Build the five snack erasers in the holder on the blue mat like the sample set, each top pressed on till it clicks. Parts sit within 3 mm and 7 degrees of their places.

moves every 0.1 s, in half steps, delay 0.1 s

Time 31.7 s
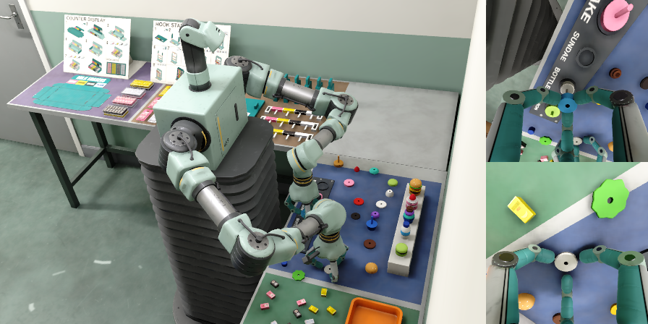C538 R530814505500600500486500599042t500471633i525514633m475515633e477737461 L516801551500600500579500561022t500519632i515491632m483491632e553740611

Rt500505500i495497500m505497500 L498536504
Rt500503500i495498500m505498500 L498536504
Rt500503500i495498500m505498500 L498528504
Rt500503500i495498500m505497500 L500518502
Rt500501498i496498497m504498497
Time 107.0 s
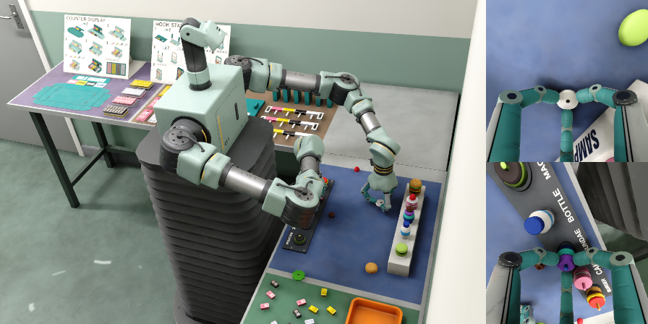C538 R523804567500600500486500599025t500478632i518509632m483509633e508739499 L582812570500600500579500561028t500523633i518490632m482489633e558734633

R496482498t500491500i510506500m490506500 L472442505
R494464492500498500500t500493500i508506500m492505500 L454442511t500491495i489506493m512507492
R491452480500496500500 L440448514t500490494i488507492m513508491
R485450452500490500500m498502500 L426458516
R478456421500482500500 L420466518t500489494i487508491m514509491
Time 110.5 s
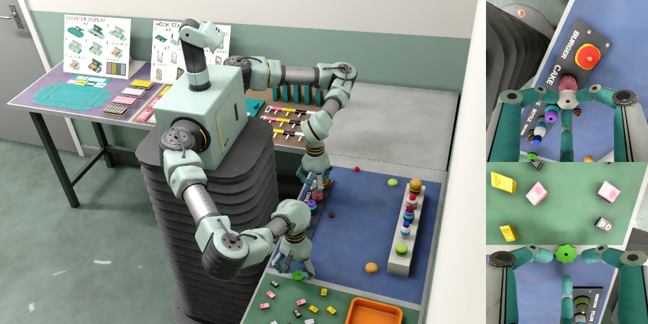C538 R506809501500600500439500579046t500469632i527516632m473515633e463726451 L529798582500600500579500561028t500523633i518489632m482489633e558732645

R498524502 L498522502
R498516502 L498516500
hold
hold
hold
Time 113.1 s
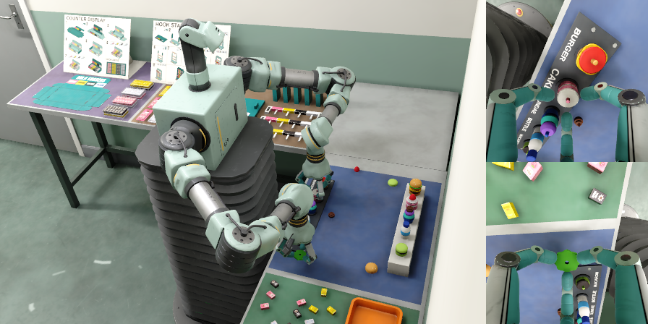C538 R509800512500600500445500583033t500475633i522512632m480512633e473725455 L529804583500600501579500561044t500531633i525485633m474485633e557736646

R540470643500526500500 L526472571
R540476645500526500500m516488488 L534478591
R540482645500526500500 L539482601e471462617
R540488645500526500500 L541488607e461462623
R540490643502526500500 L541492609e451468619
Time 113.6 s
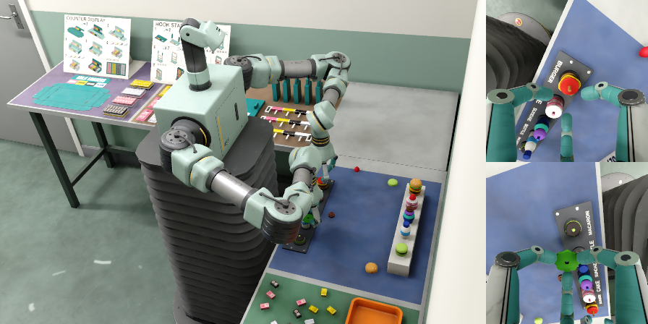C538 R519794544500600500462500593033t500475633i522512632m480512633e499727477 L536798598500600500579500561046t500531633i527485633m474484633e554728665

R540492643502526500500 L539496609e443474615
R540494641502526498500 L541496607e437476608
R538496635500526498500 L539498601e437476596
R535496625500524498500 L536498595e440478580
R531500609500522500500 L530500583e446482567
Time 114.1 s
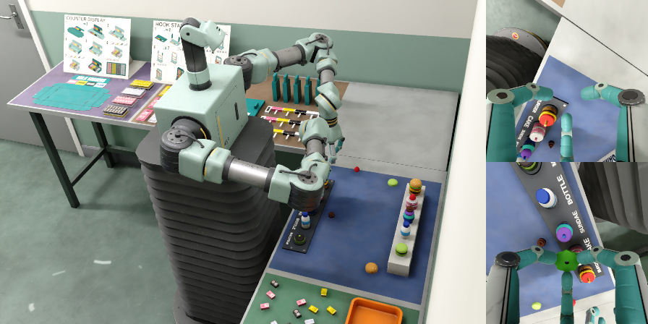C538 R529792576500600500482500598033t500475633i522512632m480512633e514730507 L545798623500600500579500561046t500531633i527485633m473484633e541722690

R526502593502518498500 L526498571e455484551
R520506573502514498500 L521498557e465486537
R515508554502510498500 L517500542
R509510534 L509500528
R504510516 L506500516
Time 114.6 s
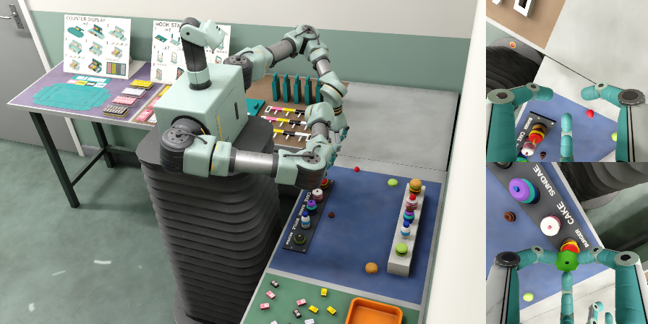C538 R535794596500600500495500600033t500475633i522512632m480512633e517732528 L552798638500600500579500561046t500531633i527485633m473484633e531718702

R500506506m515487488
L498498502
hold
R496498498500502500500
hold
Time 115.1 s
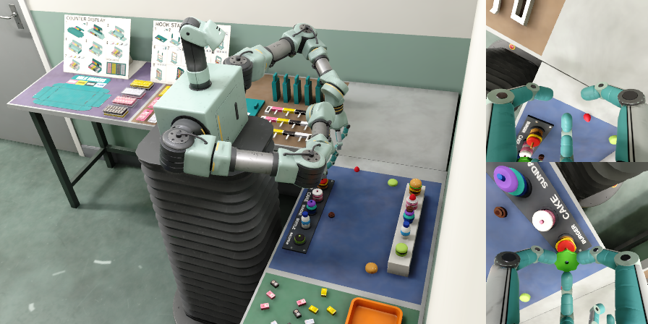C538 R535795599500600500496500600033t500474633i522512632m480512633e517734530 L552798641500600500579500561046t500531633i527485633m473484633e529718703

hold
R498496498
hold
R498496496 L498496496
R498496496
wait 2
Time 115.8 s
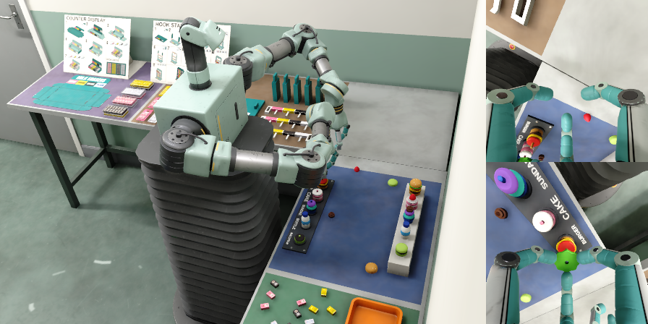C538 R535795598500600500497500600033t500474633i522512632m480512633e517734530 L552798640500600500579500561046t500531633i527485633m473484633e530718703

hold
R498508498500512500500
R498520498500520500500
R498532498500520500500 L496498498
R496532500
R496526500
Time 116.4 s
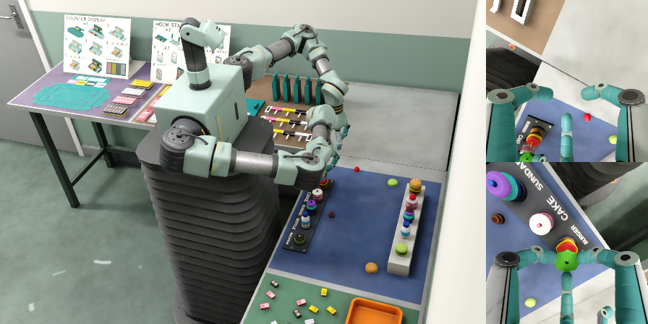C538 R536798598500600500506500600033t500474633i522512632m480512633e516736530 L553798640500600500579500561046t500531633i527485633m473484633e530718703

R496516500
Rm515486488
R498500498
R498498498
hold
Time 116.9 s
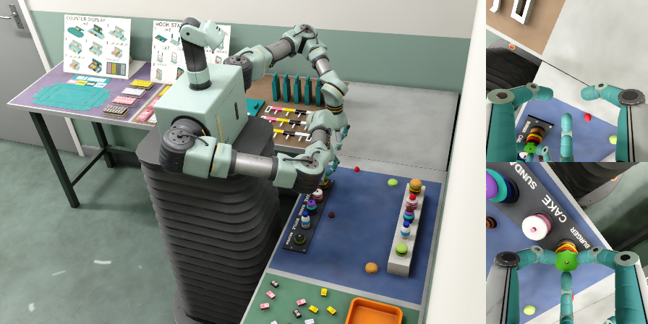C538 R535803598500600500507500600033t500474633i521512632m479510633e516739531 L552799640500600500579500561046t500531633i527485633m473484633e530718703

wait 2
R498502498
R498508498
R498510498
R496508500
hold
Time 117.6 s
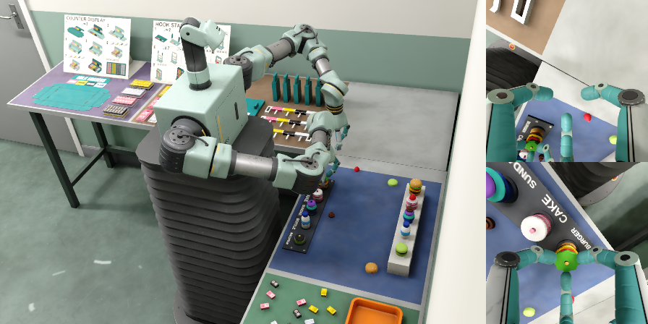C538 R536804598500600500507500600033t500474633i521512632m479510633e515740531 L552799640500600500579500561046t500531633i527485633m473484633e530718703

hold
hold
hold
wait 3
R496500500
hold
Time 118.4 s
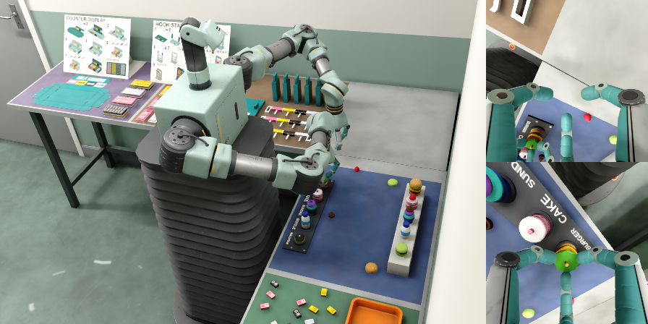C538 R535805598500600500507500600033t500474633i521512632m479510633e515740531 L552799640500600500579500561046t500531633i527485633m473484633e530718703

hold
Rt500514491i483490489
Rt500507496i491495495m508493495
Rt500500501i499500500m501500500
Rt500498500i501501500m499501500
Rt500497500i503502500m497502500
